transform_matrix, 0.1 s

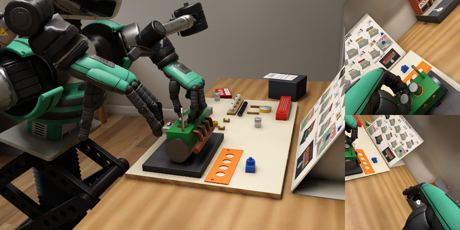R 458 -398 1028, 1 1 -100, 87 50 1, 96, tips 15 -12 123, 21 106 124, 4 106 125, -13 107 122, -28 104 102. L 454 -54 929, 0 0 -100, -98 18 1, 13, tips 14 -31 124, 26 -60 126, 5 -59 125, -10 -43 56, -22 -42 51. Base. Camera 759 -907 1256, -35 87 -34, 93 36 -6
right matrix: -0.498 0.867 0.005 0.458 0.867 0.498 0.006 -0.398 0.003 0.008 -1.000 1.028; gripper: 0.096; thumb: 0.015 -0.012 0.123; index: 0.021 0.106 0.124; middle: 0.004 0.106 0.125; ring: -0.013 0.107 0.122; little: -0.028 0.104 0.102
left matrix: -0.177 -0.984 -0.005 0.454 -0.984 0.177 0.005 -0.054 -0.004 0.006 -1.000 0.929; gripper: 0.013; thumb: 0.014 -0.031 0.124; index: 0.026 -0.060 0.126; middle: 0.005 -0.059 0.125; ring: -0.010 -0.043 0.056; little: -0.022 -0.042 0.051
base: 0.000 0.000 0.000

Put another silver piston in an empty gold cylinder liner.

right matrix: -0.498 0.867 0.004 0.459 0.867 0.498 0.006 -0.398 0.003 0.007 -1.000 1.028
left matrix: -0.178 -0.984 -0.008 0.454 -0.984 0.178 0.007 -0.054 -0.005 0.009 -1.000 0.925; gripper: 0.016; thumb: 0.014 -0.029 0.124; index: 0.026 -0.062 0.126; middle: 0.005 -0.061 0.125; little: -0.022 -0.042 0.050
